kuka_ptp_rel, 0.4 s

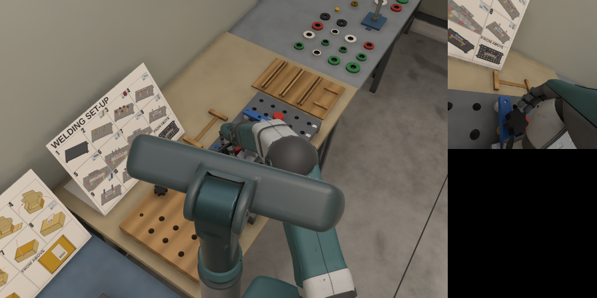R joints -49 52 86 5 1, 488 515 936, -1 0 -100, 66 75 0, 58, tips 14 10 124, 24 83 126, 6 83 126. Torso joints 719. Base. Camera -213 67 2050, 50 33 -80, 56 -83 0

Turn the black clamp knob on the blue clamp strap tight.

PTP_REL {A1 -0.01, A2 0.95, A3 -1.83, A4 0.89, A5 0.00}
GRIP(60.8)
SET_thumb({thumb_x 1.0, thumb_y 0.9, thumb_z 0.0})
SET_index({index_x 0.1, index_y -2.4, index_z 0.2})
